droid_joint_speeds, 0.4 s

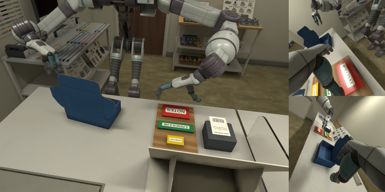R joints 47 52 -14 123 80 -66 -30, 620 -205 196, 22 18 -96, 39 89 26, 44, tips 22 14 153, 22 102 155, 9 54 93. L joints 73 75 -55 97 116 -71 -79, 600 433 102, 1 -2 -100, 0 100 -2, 119, tips 21 44 131, 29 -158 132, 5 -156 134. Torso joints 433. Base. Camera 1353 363 681, -79 -11 -61, -16 99 3

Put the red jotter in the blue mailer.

[0.00, 0.00, 0.00, 0.00, 0.00, 0.00, 0.00, 0.63, 0.000, 0.000, 0.000, 0.000, 0.000, 0.000, 0.000, 0.000, 0.000, -0.10, -0.02, -0.02, -0.03, -0.02, 0.09, -0.06, 0.00, 0.007, -0.018, 0.022, 0.000, 0.023, 0.024, 0.001, 0.023, 0.024, 0.000, 0.000, 0.000, 0.000]
